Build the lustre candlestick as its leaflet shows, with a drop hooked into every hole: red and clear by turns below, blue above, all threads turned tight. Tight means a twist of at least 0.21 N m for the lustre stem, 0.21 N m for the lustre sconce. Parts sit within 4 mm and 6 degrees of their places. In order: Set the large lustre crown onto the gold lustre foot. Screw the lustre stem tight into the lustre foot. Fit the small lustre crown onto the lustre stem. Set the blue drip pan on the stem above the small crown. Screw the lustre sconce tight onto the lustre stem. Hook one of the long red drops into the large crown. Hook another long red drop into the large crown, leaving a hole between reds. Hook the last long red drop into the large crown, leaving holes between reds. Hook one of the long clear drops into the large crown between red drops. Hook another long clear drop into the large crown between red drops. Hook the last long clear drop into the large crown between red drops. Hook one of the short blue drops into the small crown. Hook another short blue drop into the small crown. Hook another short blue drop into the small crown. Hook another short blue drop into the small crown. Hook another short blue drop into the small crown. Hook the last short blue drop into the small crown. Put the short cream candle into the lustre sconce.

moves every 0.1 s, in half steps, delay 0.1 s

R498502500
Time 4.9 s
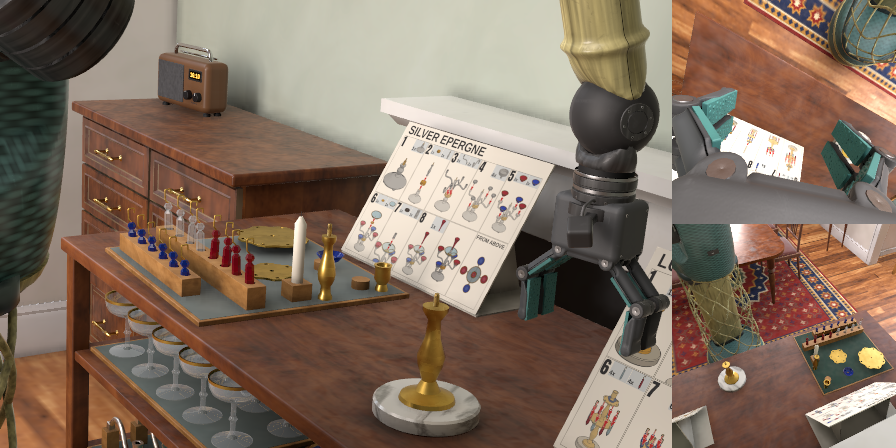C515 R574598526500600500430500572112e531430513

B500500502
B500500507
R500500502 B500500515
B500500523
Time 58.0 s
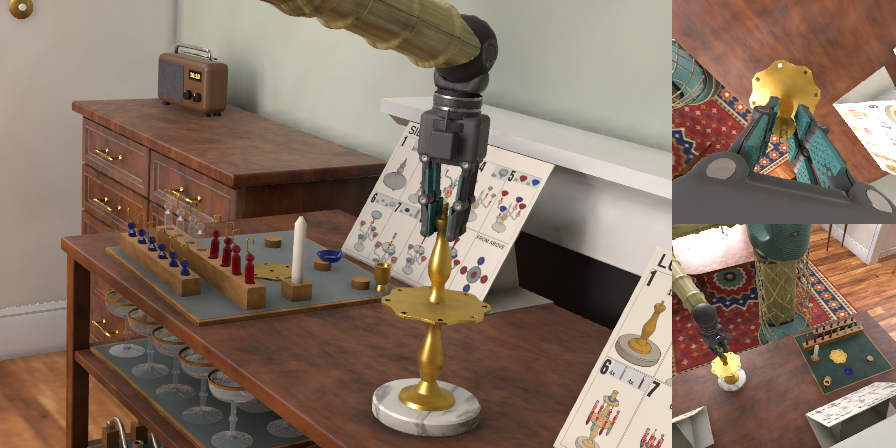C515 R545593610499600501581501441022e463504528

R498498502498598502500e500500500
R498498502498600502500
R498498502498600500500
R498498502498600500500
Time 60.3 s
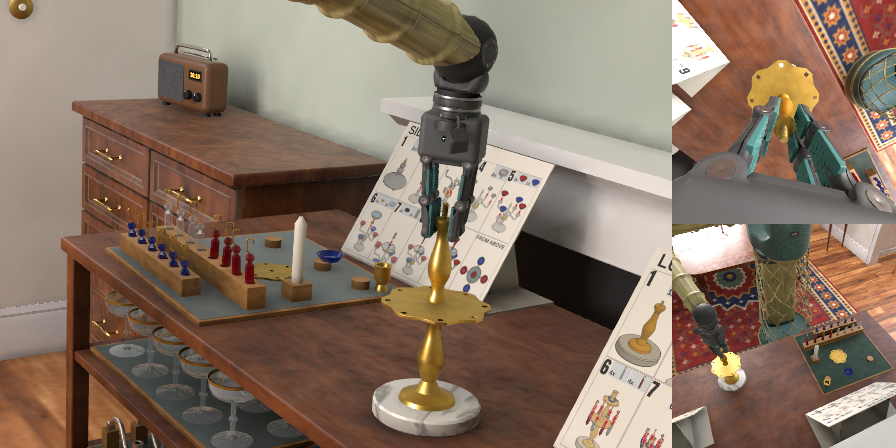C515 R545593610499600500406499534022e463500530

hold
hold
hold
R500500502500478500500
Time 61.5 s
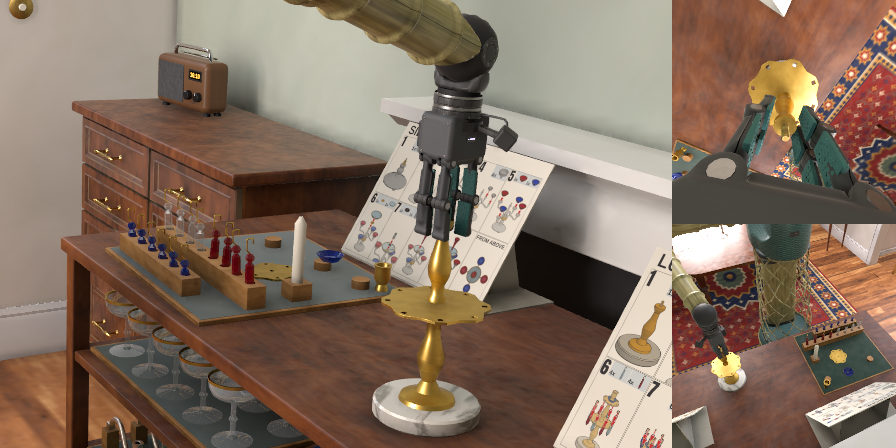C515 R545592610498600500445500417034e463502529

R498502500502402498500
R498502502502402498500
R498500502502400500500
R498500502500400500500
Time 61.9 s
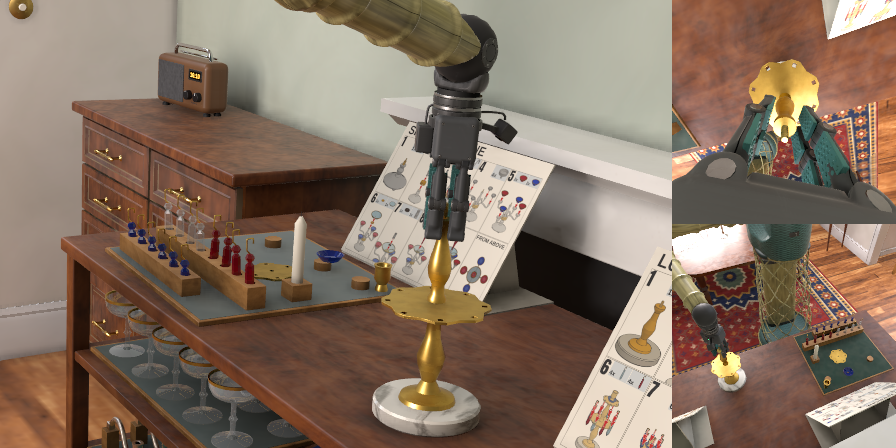C515 R545592610499600501517501401034e463503529

R500500500500402500500
R500500500502402500500
R498500502502402500500e498510494
R498502502502402498500
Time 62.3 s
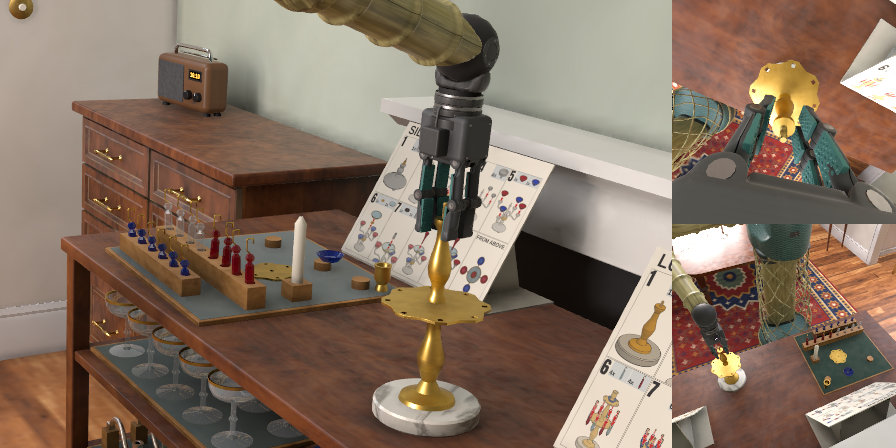C515 R545592610499600500579501439034e463504528

R498502502502400500500
R498500502500400500500
R500500502502402500500
R498500502502402500500
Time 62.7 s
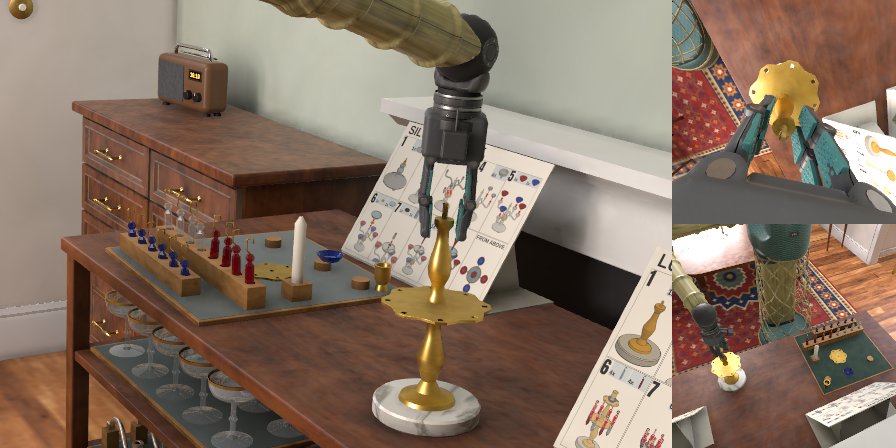C515 R545592610499600501599501510034e463505528

R498500500502400498500
R498500502502400498500
R500502502500402500500
R500502502500402500500
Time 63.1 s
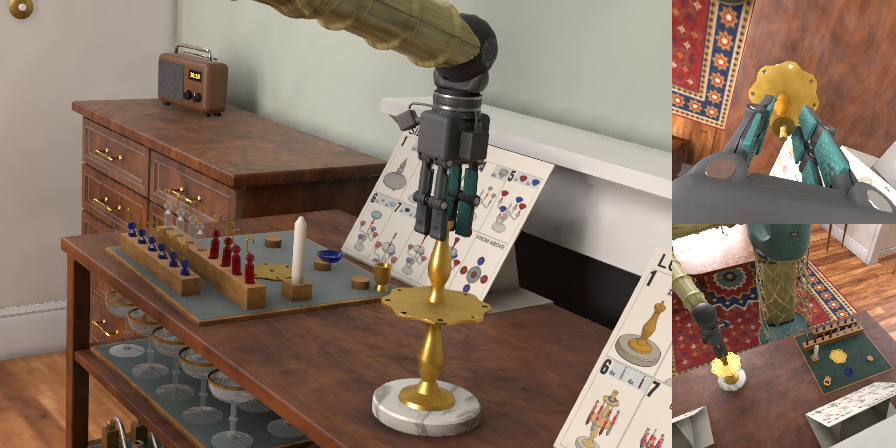C515 R545593610499600501566500575034e463505528

R498500502502400500500e500508498
R498500500502400500500
R498502500500402500500
R498500502500402498500
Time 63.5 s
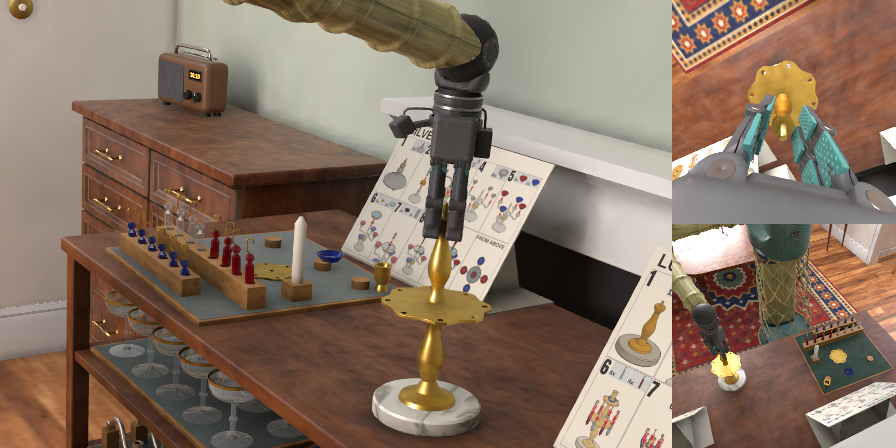C515 R545592610499600501496499600034e463507528

R498500502502408500500
R498500500502442500500
hold
hold
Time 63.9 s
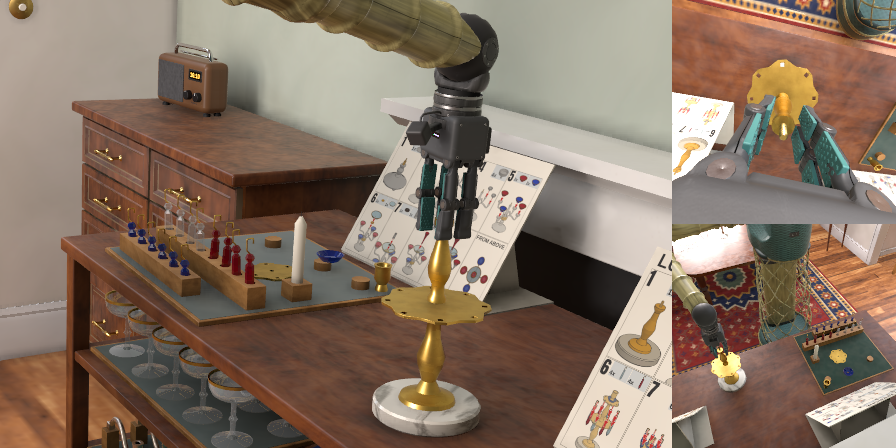C515 R545592610499600501453499588034e463507527

R500502502498500500466
hold
R498500502
hold
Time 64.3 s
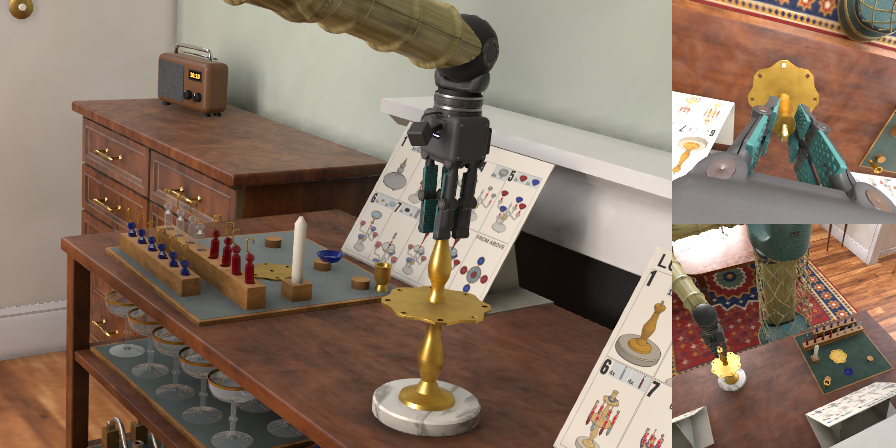C515 R545593610499600500453499588022e463507528

R498500502502508500500
R498500502500542500500
R498500504500580500500
R498500504498596500500e500498500
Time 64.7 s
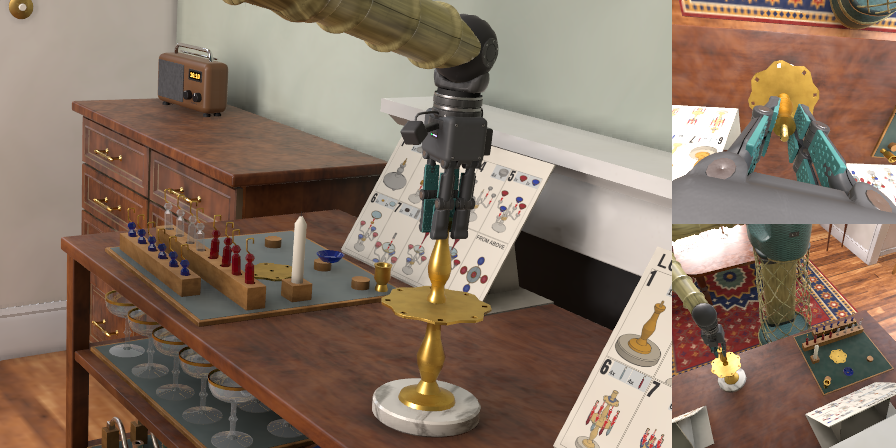C515 R545593610499600501483499598022e463506527

R498500504498600500500
R498500502498600500500
R498500502498600500500
R498500504498598502500
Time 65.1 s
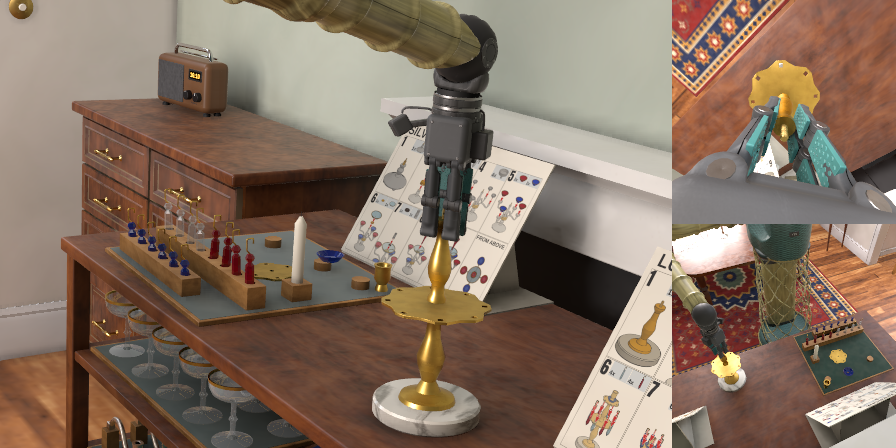C515 R545593610499600501555500584022e463506527

R498500504498598502500
R498500504498600502500e500500500
R498500504498600502500
R498500504498598502500
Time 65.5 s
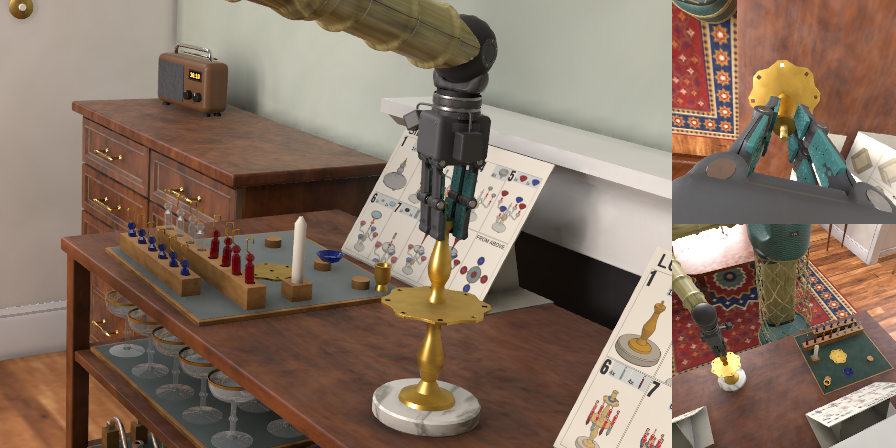C515 R545593610500600501597500523022e463506527

R498500504498598502500
R498498504498600502500
R498498504498600502500
R498498504498598502500
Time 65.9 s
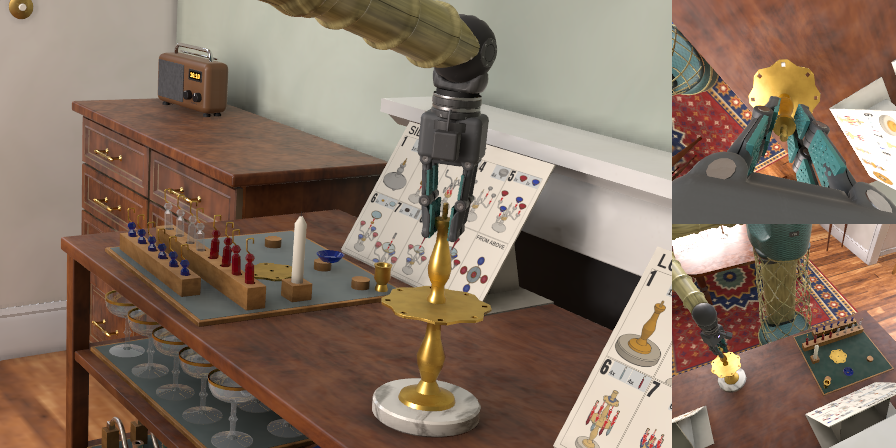C515 R545593610500600501587501450022e463504528

R498498504498598502500
R498498504498600502500
R498498504498600502500e500496502
R498498504498600500500
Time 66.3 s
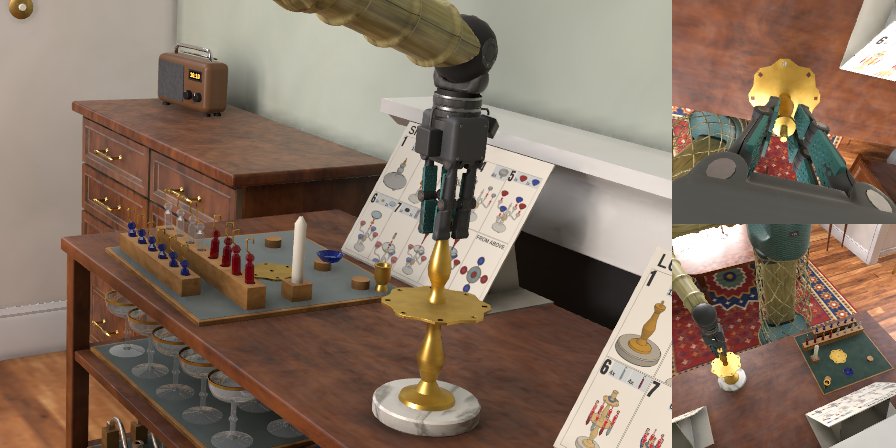C515 R545593610499600501530501404022e463503528

R498498504498600500500
R500498504498598500500
R498498504498598502500
R498498504498600502500
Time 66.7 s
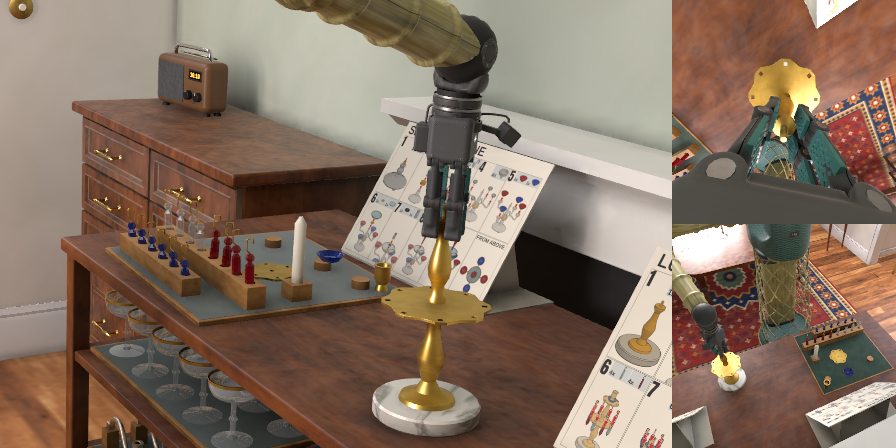C515 R545593610499600501456501410022e463502529

R498498504498600502500e500498500
R498498502498600502500
R498498502498598502500
R498498504496598502500
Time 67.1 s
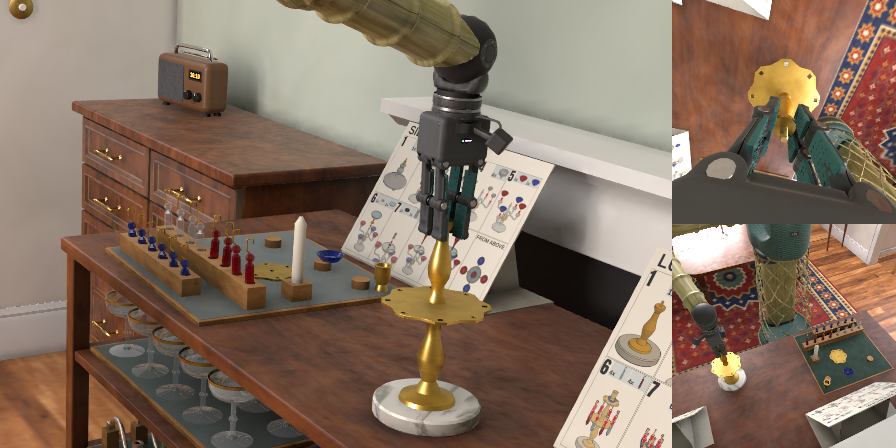C515 R545593610500600501407500464022e463501528

R498498504496600502500
R498498504498600502500
R498498504498572502500
R498498502500532502500
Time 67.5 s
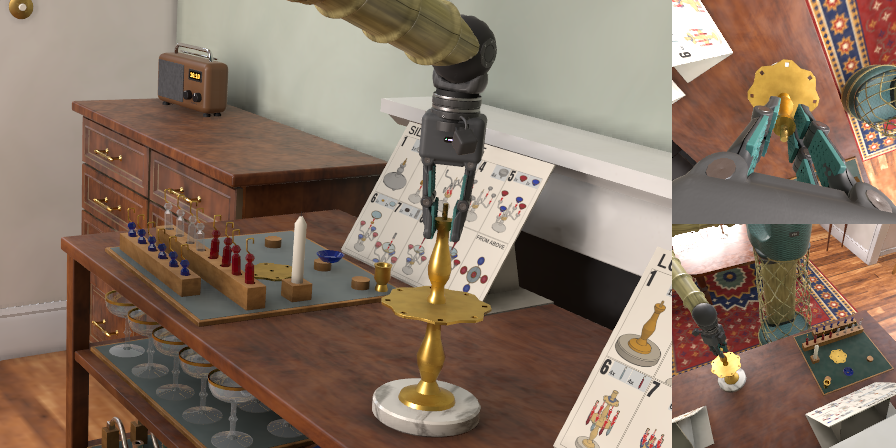C515 R545593610500600500405500531022e463499530

R498498504500508502500
hold
R498500502500500500500
hold
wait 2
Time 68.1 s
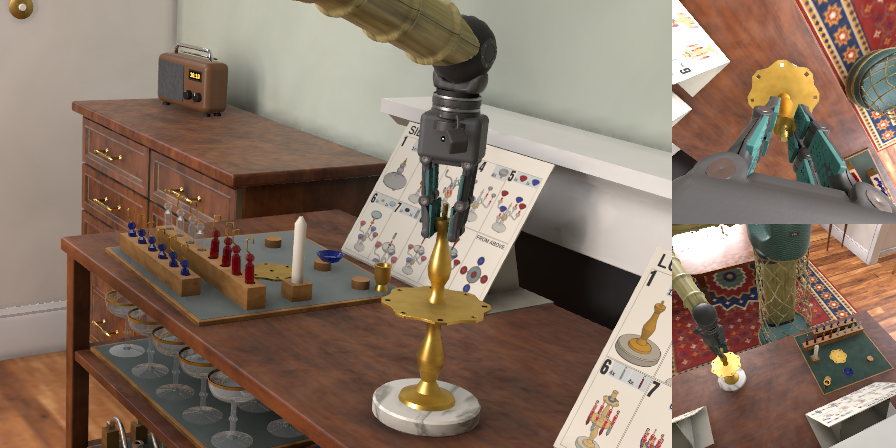C515 R545593610500600500406499534022e463499530

hold
R498500502500500500512
hold
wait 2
R498500500500482502500
